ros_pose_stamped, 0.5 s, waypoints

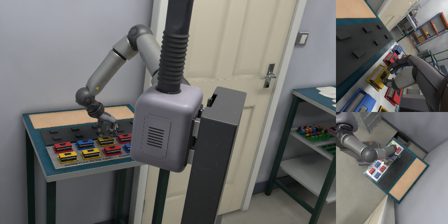R 351 -317 904, -1 1 -100, -71 -71 0, 22, tips 13 22 104, 20 57 105, 5 57 105, -9 34 55. Base. Camera -163 882 1626, 21 -89 -41, -95 -28 13
pose: {position: {x: 0.3512, y: -0.3174, z: 0.9041}, orientation: {x: -0.924, y: 0.382, z: 0.005, w: 0.003}}
gripper: {position: 0.0221}
thumb: {thumb_x: 0.0129, thumb_y: 0.0219, thumb_z: 0.1040}
index: {index_x: 0.0197, index_y: 0.0567, index_z: 0.1050}
middle: {middle_x: 0.0053, middle_y: 0.0565, middle_z: 0.1047}
ring: {ring_x: -0.0085, ring_y: 0.0337, ring_z: 0.0552}
base: {forward: 0.0000, left: 0.0000, turn_left: 0.000}

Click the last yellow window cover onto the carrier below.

pose: {position: {x: 0.3508, y: -0.3177, z: 0.8803}, orientation: {x: -0.924, y: 0.382, z: 0.003, w: 0.003}}
gripper: {position: 0.0223}
thumb: {thumb_x: 0.0129, thumb_y: 0.0225, thumb_z: 0.1047}
index: {index_x: 0.0198, index_y: 0.0568, index_z: 0.1050}
middle: {middle_x: 0.0052, middle_y: 0.0566, middle_z: 0.1047}
ring: {ring_x: -0.0085, ring_y: 0.0337, ring_z: 0.0553}
base: {forward: 0.0000, left: -0.0001, turn_left: 0.000}
